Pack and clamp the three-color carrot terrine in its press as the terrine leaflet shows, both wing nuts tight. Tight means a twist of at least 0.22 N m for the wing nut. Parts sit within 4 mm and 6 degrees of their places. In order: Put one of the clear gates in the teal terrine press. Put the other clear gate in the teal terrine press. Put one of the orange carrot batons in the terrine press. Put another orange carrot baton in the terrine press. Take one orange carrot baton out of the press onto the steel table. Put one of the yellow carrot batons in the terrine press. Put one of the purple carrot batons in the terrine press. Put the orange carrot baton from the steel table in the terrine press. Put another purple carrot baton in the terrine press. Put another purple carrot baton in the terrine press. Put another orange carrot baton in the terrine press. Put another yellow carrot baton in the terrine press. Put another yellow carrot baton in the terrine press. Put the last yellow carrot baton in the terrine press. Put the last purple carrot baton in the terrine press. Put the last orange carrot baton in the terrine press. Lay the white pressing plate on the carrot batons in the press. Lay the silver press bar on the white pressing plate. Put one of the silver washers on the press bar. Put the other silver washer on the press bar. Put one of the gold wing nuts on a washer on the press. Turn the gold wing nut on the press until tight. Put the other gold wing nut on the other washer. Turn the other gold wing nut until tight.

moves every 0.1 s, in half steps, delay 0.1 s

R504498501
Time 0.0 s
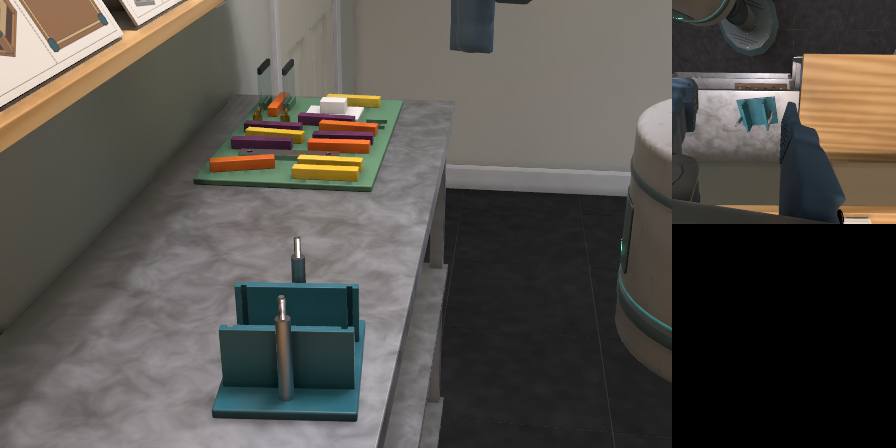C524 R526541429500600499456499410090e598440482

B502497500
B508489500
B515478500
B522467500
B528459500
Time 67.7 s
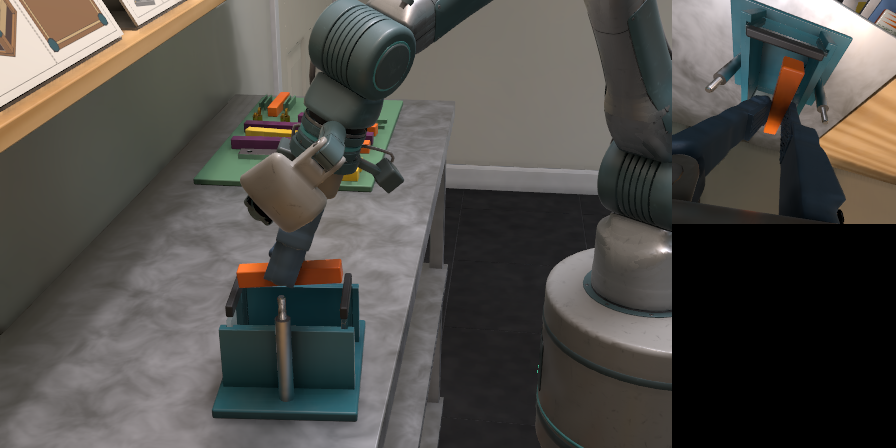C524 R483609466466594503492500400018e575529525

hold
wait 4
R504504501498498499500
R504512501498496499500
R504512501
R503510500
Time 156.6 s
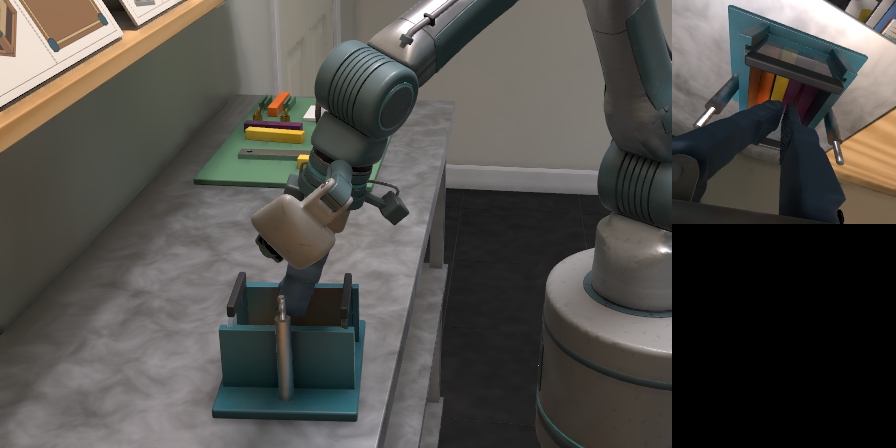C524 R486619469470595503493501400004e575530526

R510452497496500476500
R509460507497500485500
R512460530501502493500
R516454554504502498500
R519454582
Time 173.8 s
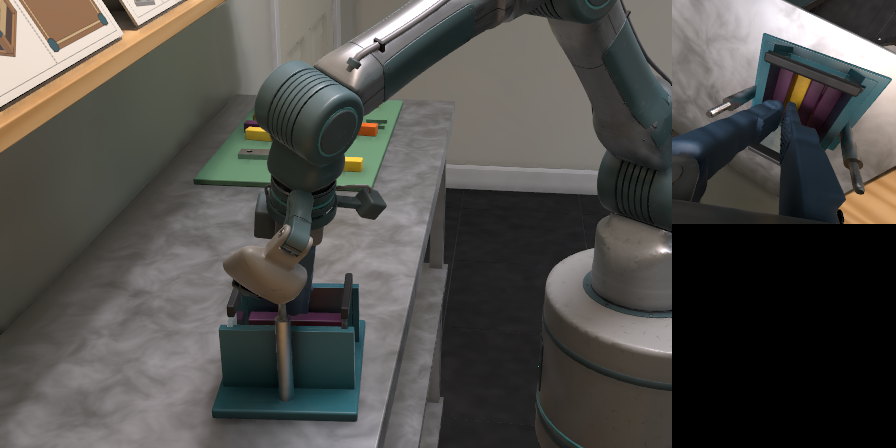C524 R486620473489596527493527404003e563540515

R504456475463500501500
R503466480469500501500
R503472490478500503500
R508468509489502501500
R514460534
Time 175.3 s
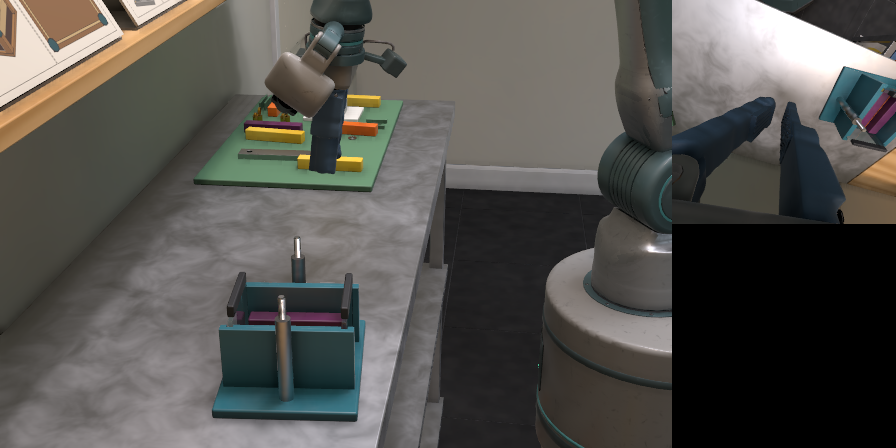C524 R494601525487599505486503401013e590520550

R513516628500504500500
R513516628502504501503
R513516628
R511518627503504500500
R511518627501504498500
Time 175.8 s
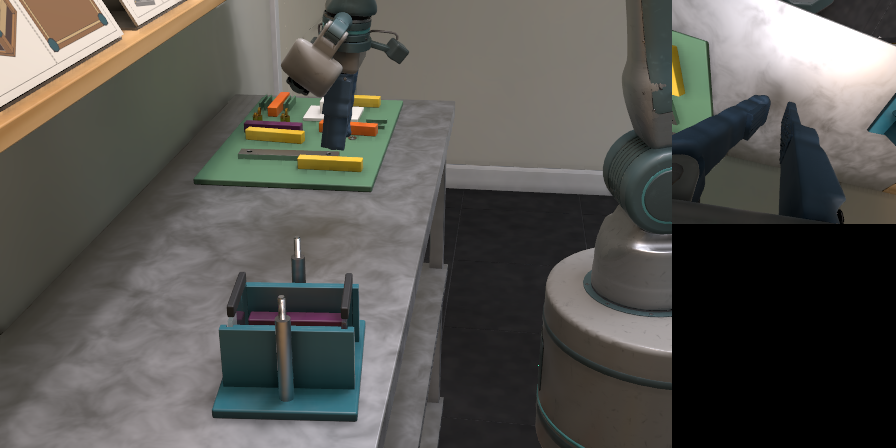C524 R497606560487599504482502402019e597519556

R511518627500504500505
R511520627502504501500
R511522627503506500500
R510522626
R510520626502504501500
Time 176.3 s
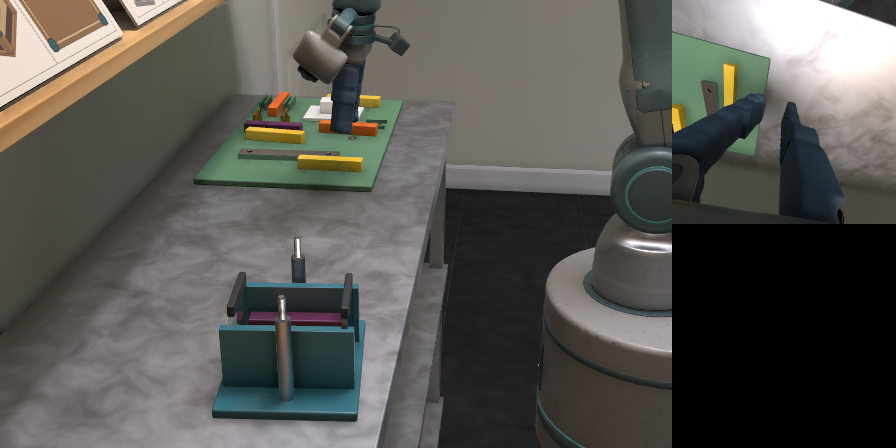C524 R499611594487599504478501402024e594519562

R510520626502504501500
R511522627501504498500
R510522626501504498500
R509522627502504501500
R510522626502504501500
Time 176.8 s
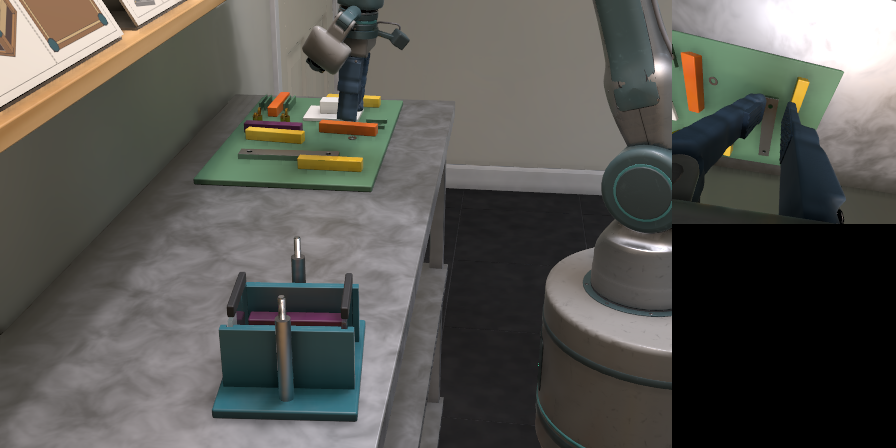C524 R502617628487599503475500403024e585522573

R510522626501504498500
R510520616501504498500
R509518602502504501500
R505512573
R503506548503502500500
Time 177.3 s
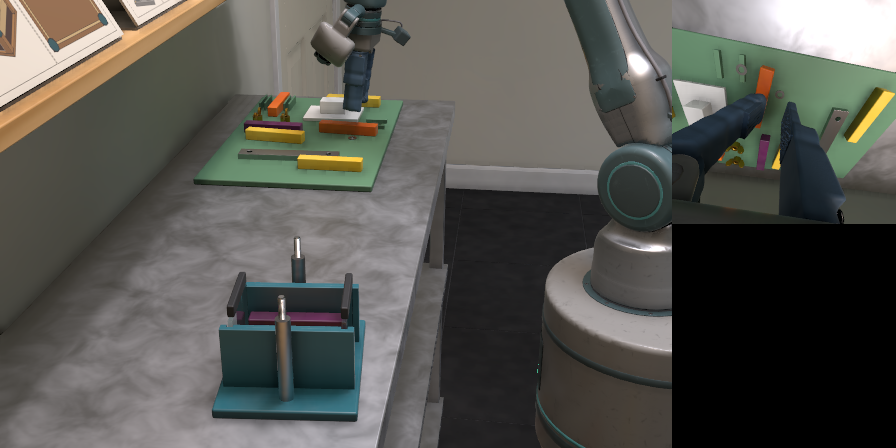C524 R504623658487599503472499404024e577530590

R501502521
hold
hold
hold
hold
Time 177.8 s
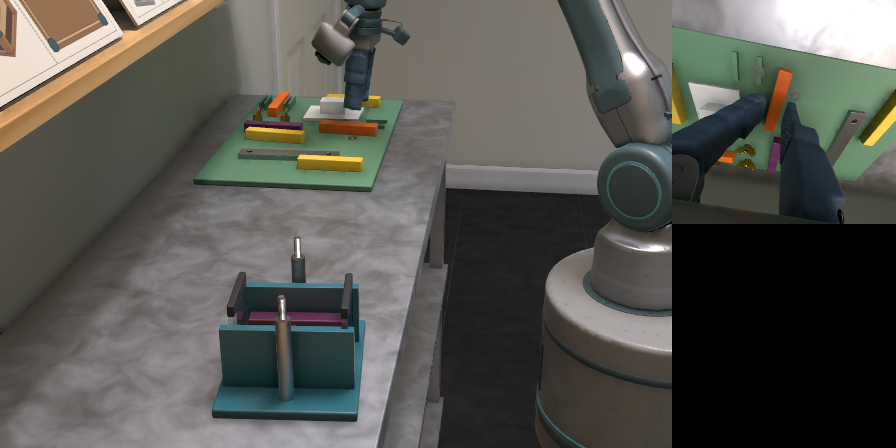C524 R504624663487599504471500404024e575532594

hold
R498498496
hold
hold
R501496496
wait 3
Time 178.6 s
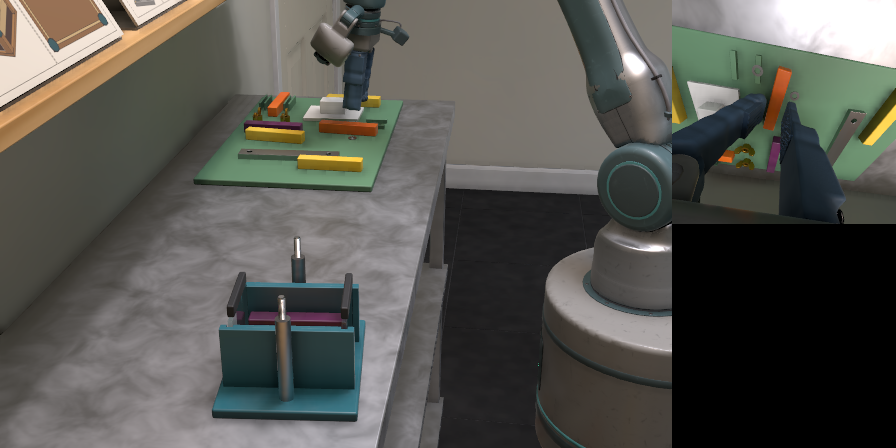C524 R504624662487599504471500404024e575532594

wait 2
R496512499
R489526501
R483538502
R485542503500500500500
R492538501
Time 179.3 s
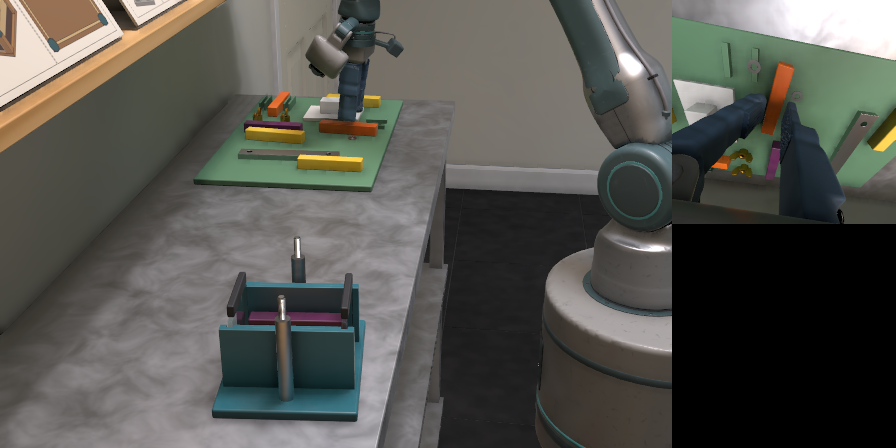C524 R501631663488599504471500404024e573534596

R497526500
R500512500
hold
hold
R502496497500500500488
hold
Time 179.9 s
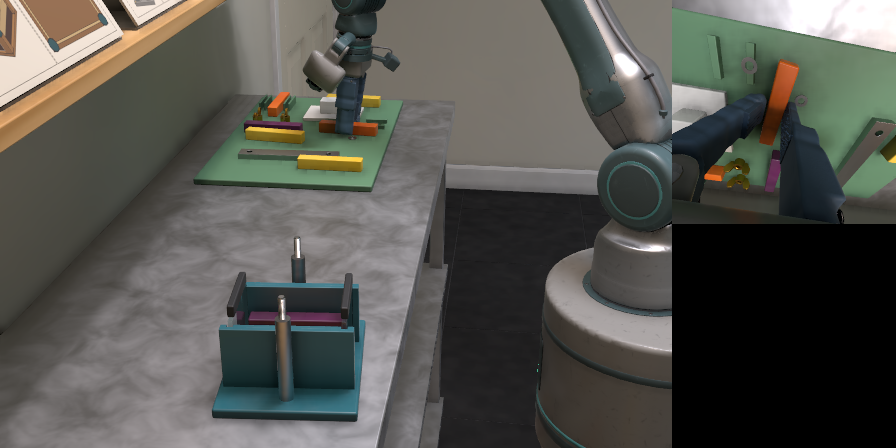C524 R500636664488599504471500404024e570536598

hold
hold
hold
hold
R501480498500500500493
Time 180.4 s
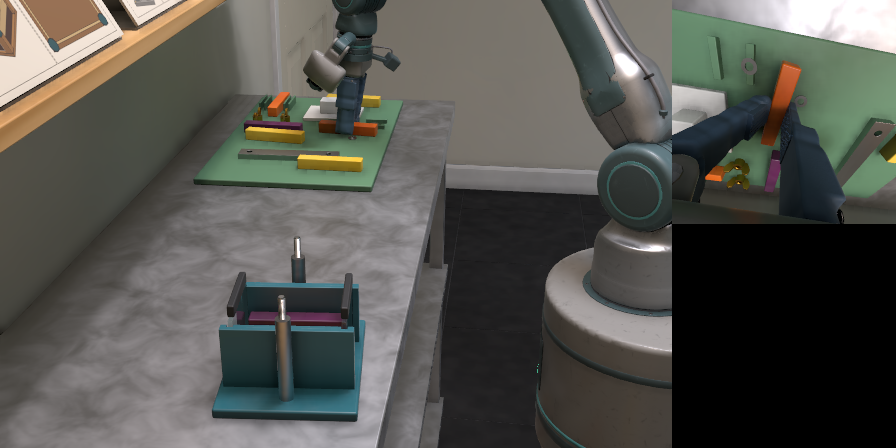C524 R500636664488599504471500404018e570536598

R501462498
R501442498
R500432497
R499442489
R499460476
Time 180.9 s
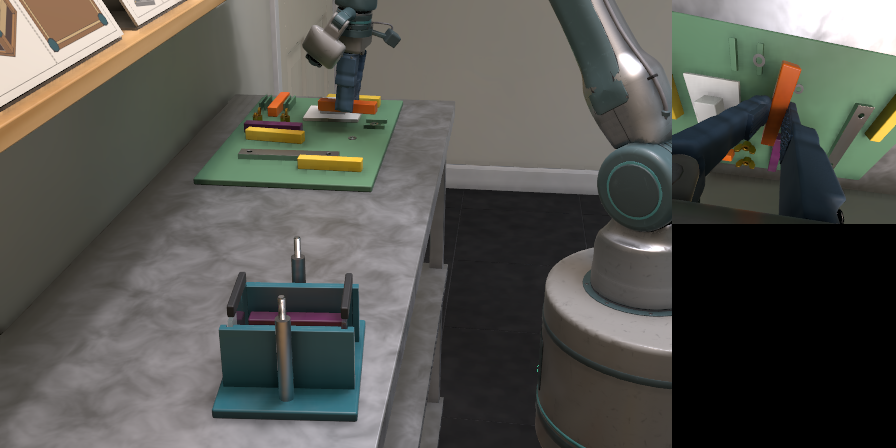C524 R500623663487599504471500404018e573534596

R497474452501498498500
R495480427503498500500
R491478403504496498500
R491476386504496498500
R489474379501496498500
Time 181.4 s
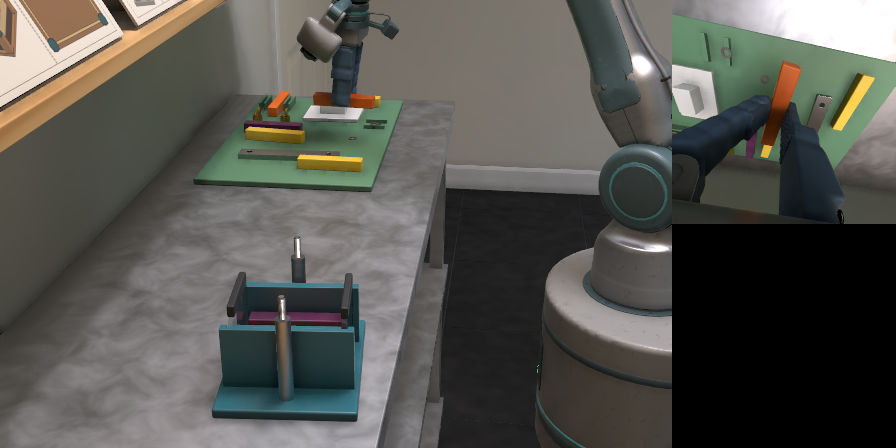C524 R499617645489599506473503404018e577528586

R491474377501496498500
R491476377501496498500
R492476379501496498500
R492474379501496498500
R491474377502494497500
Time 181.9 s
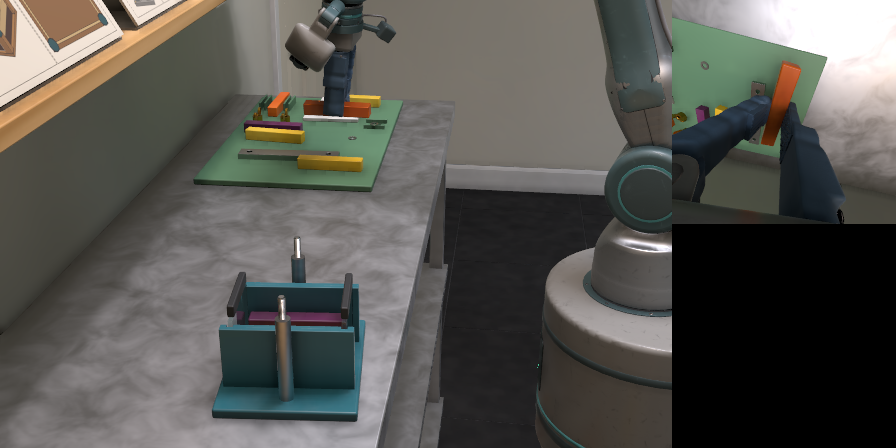C524 R496611612490599509476506403018e585522570

R489476379
R489476379501496498500
R489476379501496498500
R491476377501496498500
R491476377501496498500
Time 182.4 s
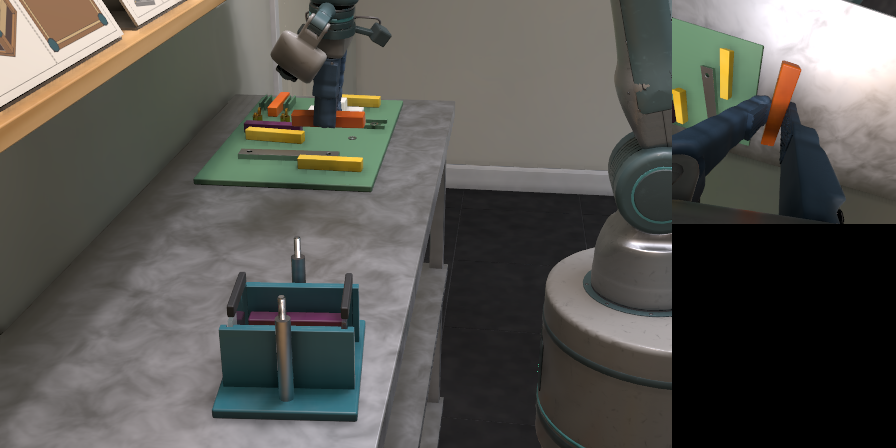C524 R493605579491599512480510402018e590520560

R491476377501496498500
R489478379500496497500
R489480379500496497500
R489480379501494498500
R491480377501494498500
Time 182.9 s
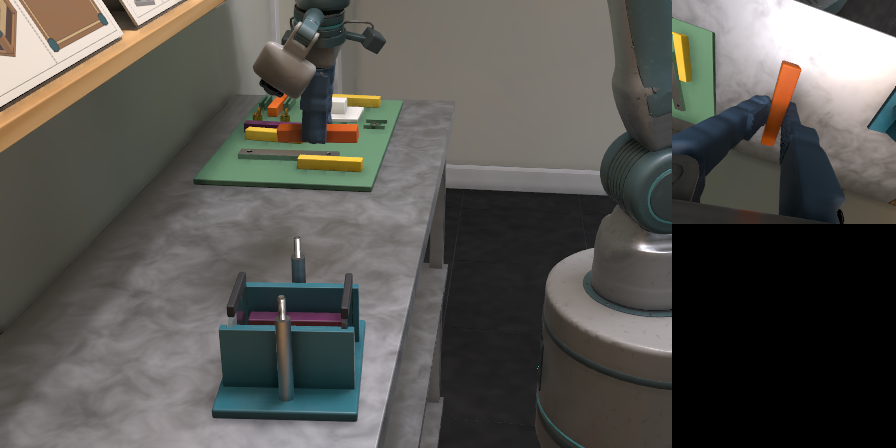C524 R490600546493599515484513402018e588520553

R491484377500496497500
R491486377500496497500
R491490377502496497500
R491492377502496497500
R492500376501496498500
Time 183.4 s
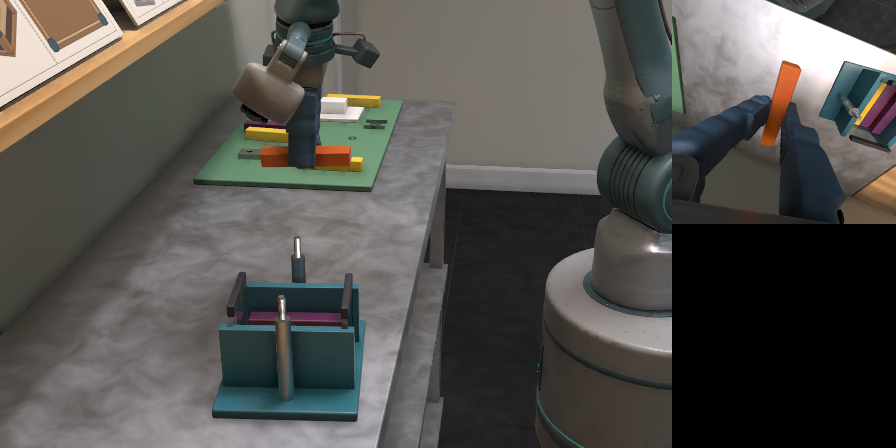C524 R488596513494598517489517402018e578524543

R493508377501496498500
R494520380500496497500
R494534385501496496500
R499546402501496496500
R501554419500496497500
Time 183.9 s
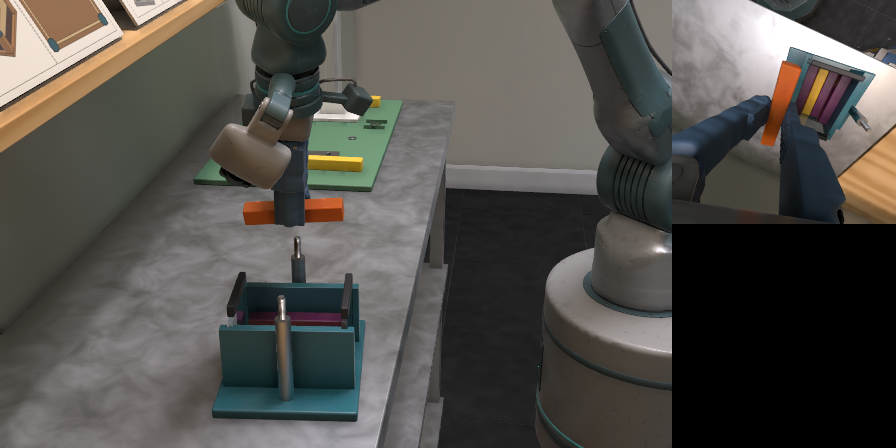C524 R486602480497598520493520402018e566534525

R502544446
R502528468
R503510487
R502502497500498500500
hold
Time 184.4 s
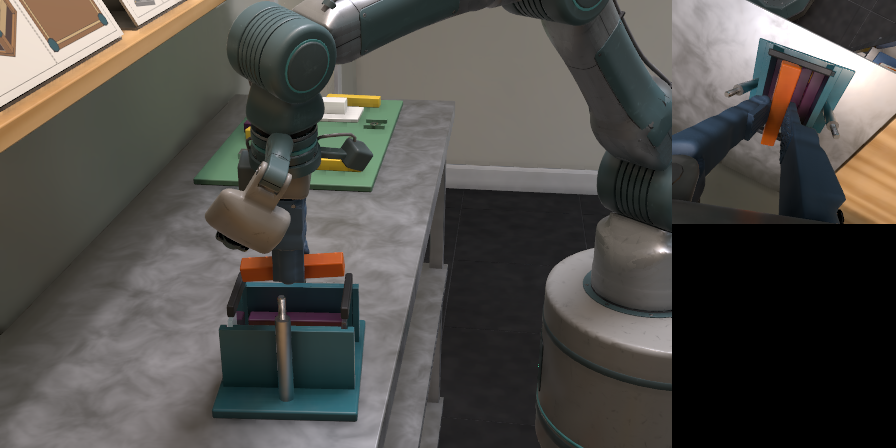C524 R486611469497598519494519402018e561540516

hold
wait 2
R503496502
R503496505
hold
hold
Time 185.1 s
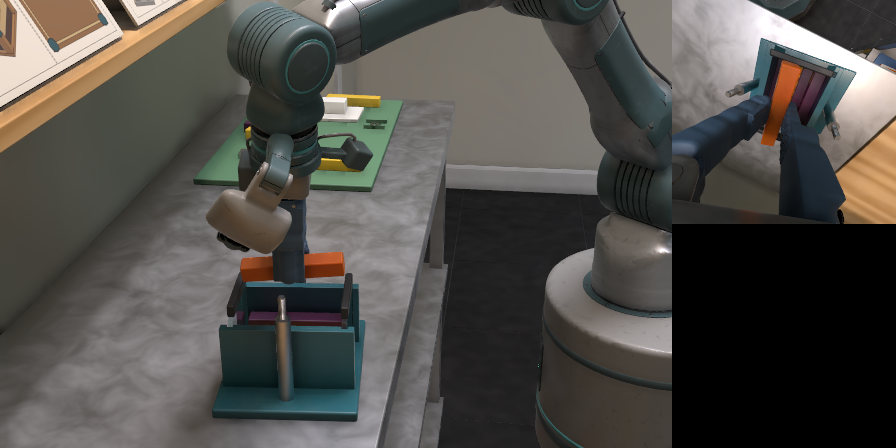C524 R486611470497598520495520402018e561540516

R504498501
hold
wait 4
R502502501500502500500
R502506501
R503508500
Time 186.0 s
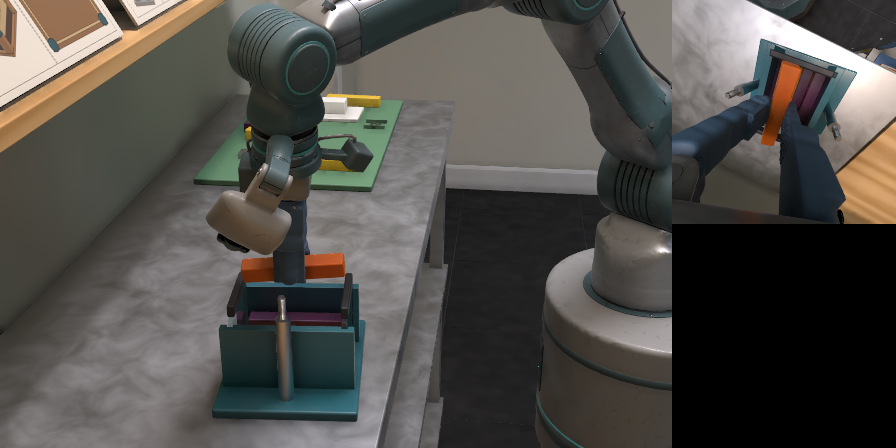C524 R486612470498598520494520402018e561540517

R503508500
R499504502
R493500502
R494498501499500504500
R499500502499500507500
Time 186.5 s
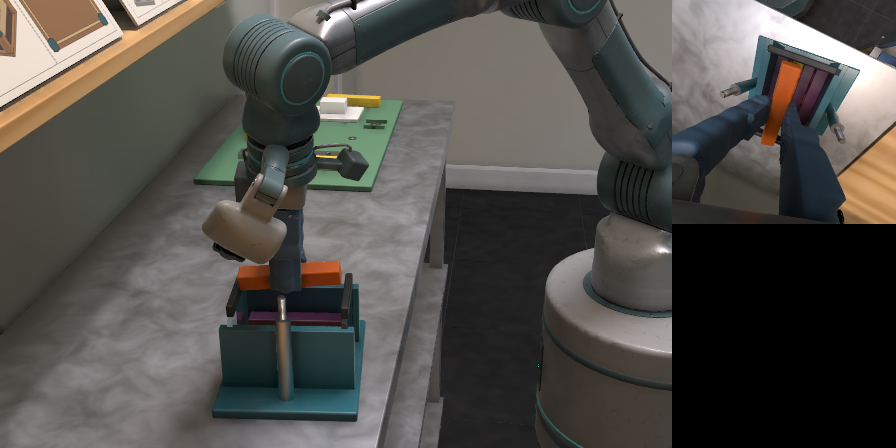C524 R485614470498598520494520402018e560541516

R502500501500500510500
R502500501501500511500
R503502500503500510500
R504504501501500506500
R504510501500500503500
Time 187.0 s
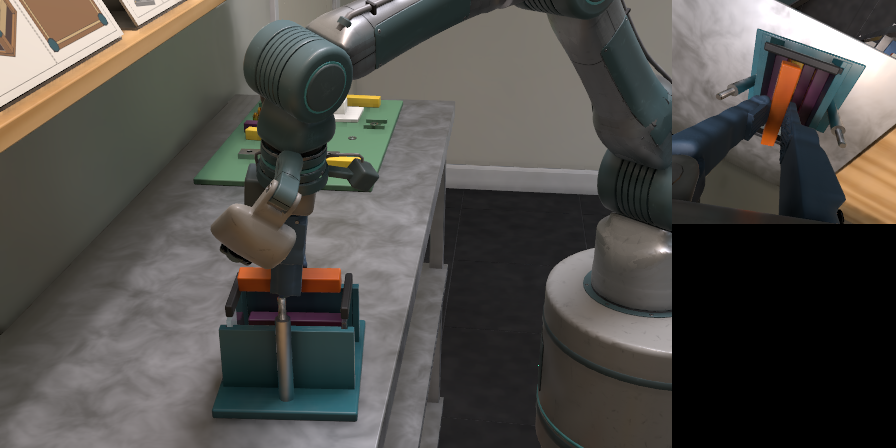C524 R485615470490597521493520402018e563539517

R504514501
R504522501
R504528501
R503540500
R503548500
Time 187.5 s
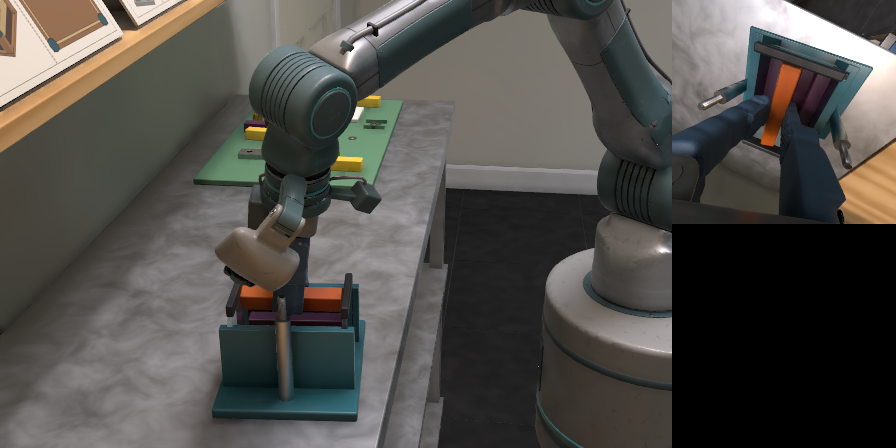C524 R485622470489597521492520402018e563539517

R503540500
R504526501
R503512502
hold
hold
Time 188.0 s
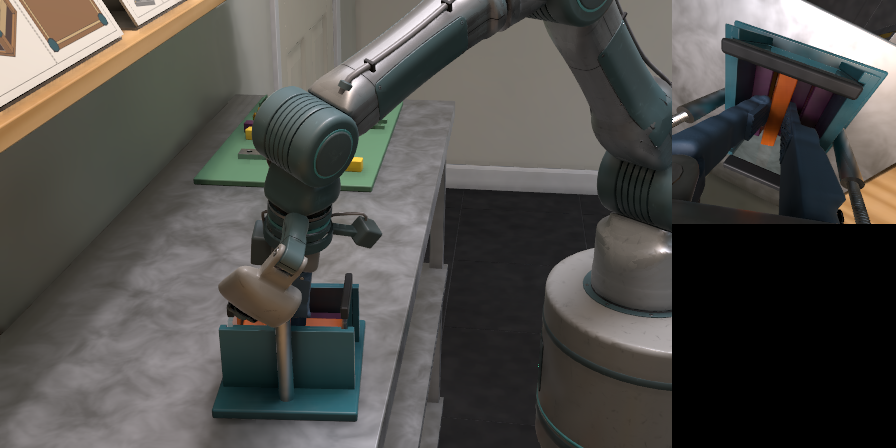C524 R485630470489597521492520402018e562541515

R503496500499500502510
R503496500499500502506
hold
hold
hold
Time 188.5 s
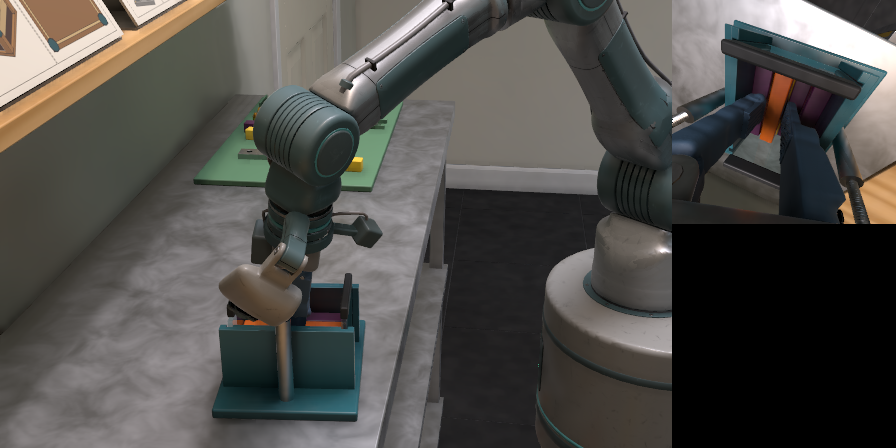C524 R485630470489597520492520402024e562540515

R502492501
R502488501500500500483
hold
R504494501
hold
hold
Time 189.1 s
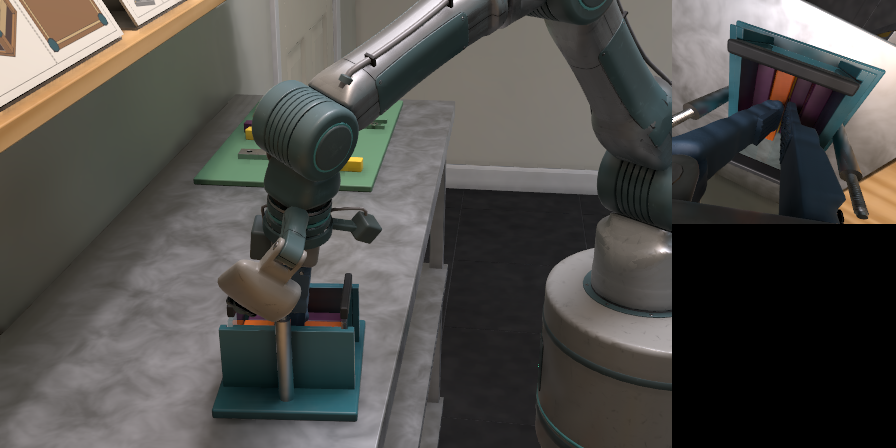C524 R485629470489597520492520402004e562540516

R503500505503500500500
R504504508506498499500
hold
hold
hold
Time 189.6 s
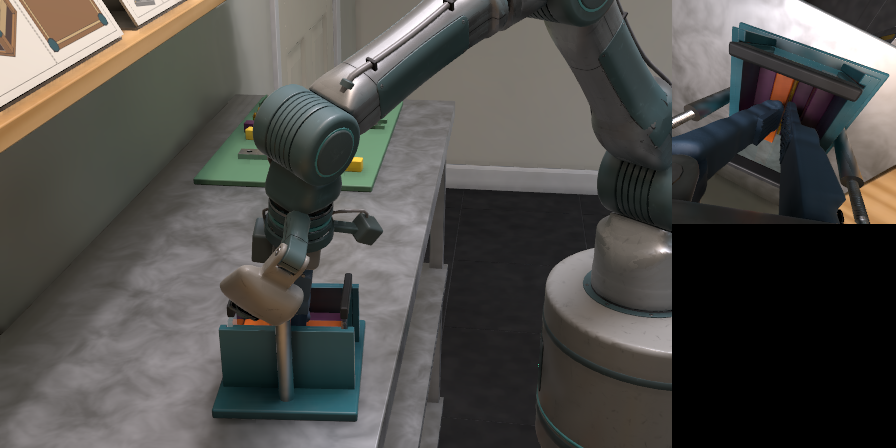C524 R485629470489597523493522403004e562540515

R502496497
R502492494
R503480493
R504464495497500500500
R502444494492500501500
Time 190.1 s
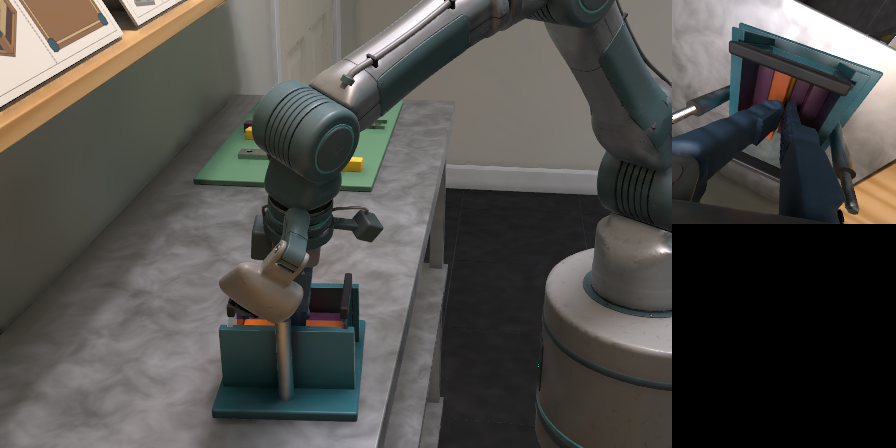C524 R485627469489597523493522403004e562541515

R503432493483500502500
R508436493475500503500
R510446497472500503500
R508458506479502501500
R509462517490502500500
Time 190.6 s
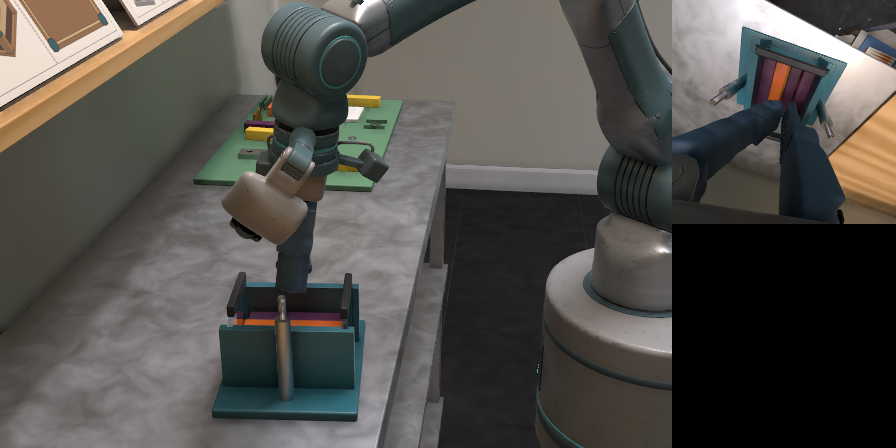C524 R486612468487599504493503400004e568534522

R513458541
R515450568499502502500
R517458598
R517474616497504500506
R515490625497504500500
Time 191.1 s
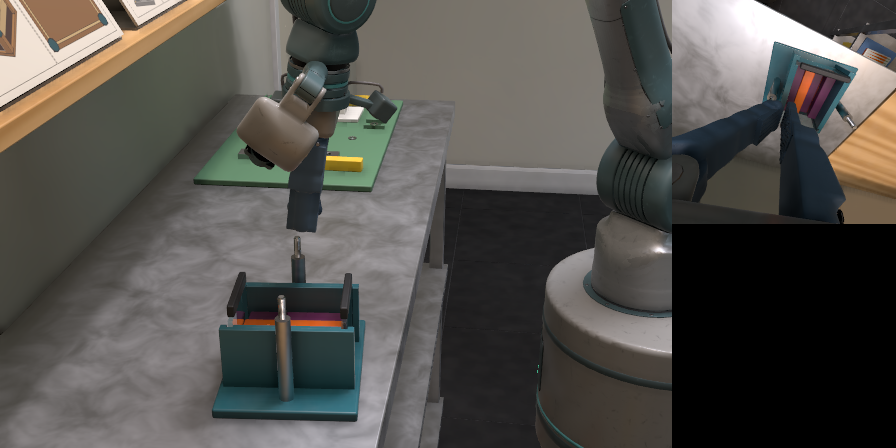C524 R489602485486599501491499400004e576527534

R513500628497504500509
R513508628497502500500
R510512628497502500504
R510516628497504500500
R511518627497504500503
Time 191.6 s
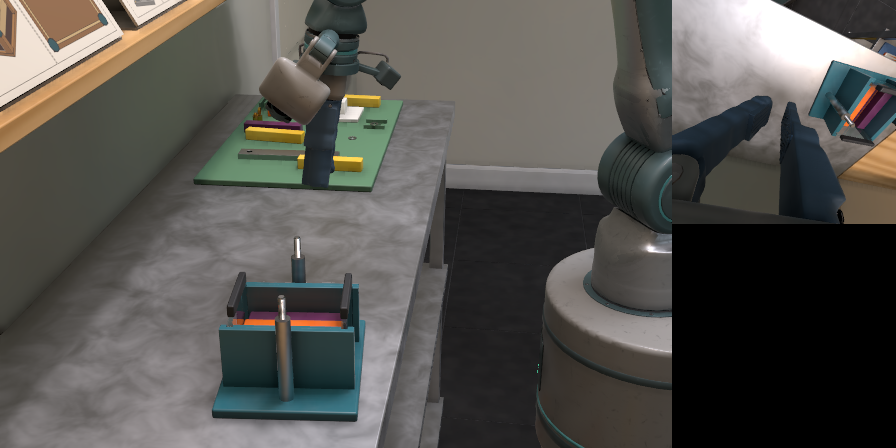C524 R492603520486599496488495401017e589520549

R511520627497504500500
R510520626497504500504
R509522627
R510522628497502500500
R509522627497504500500
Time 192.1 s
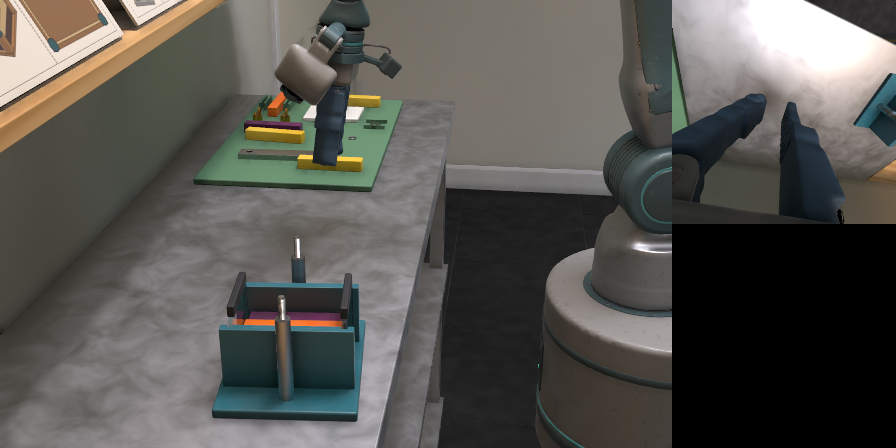C524 R494610554485599493485490402024e594519557

R509524627497504500500
R507524626497502500500
R509524627497502500500
R509524627497504500500
R508524624497504500500
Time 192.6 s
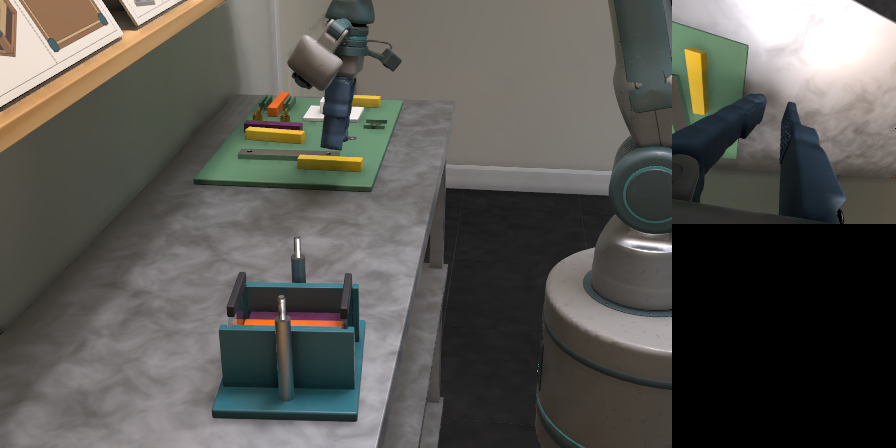C524 R496616589484598488483485403024e590520564

R507522616
R506520602500502500500
R504514575500502500500
R503510548500502500500
R501504524
